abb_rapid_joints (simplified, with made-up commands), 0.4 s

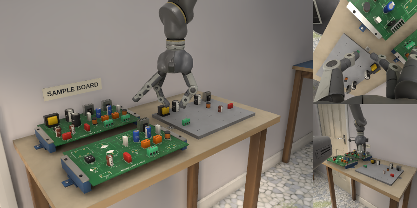R joints 17 37 -8 111 1 36 -40, 527 -200 97, 2 0 -100, 100 -2 1, 31, tips 0 -28 175, 30 125 157, 0 26 178, -30 125 156. Torso joints 849. Base. Camera 395 658 404, 21 -92 -34, -98 -21 -2
MoveAbsJ [16.8,37.3,-7.9,111.3,0.6,36.2,-40.0], v10, fine, tool0;
g_MoveTo 30.9;
Set_thumb [0.0,-28.2,175.5];
Set_index [30.3,124.7,157.0];
Set_middle [0.0,26.0,177.7];
Set_ring [-30.3,125.1,156.5];
Set_torso [849.2];
Set_base [0.0,0.0,0.0];

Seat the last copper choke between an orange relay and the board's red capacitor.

MoveAbsJ [28.6,38.4,-9.3,109.3,1.2,38.1,-49.9], v300, fine, tool0;
g_MoveTo 31.2;
Set_thumb [0.0,-28.4,175.4];
Set_index [30.3,124.7,157.2];
Set_middle [0.0,26.1,177.7];
Set_ring [-30.3,125.8,156.1];
Set_base [-0.3,0.0,0.0];
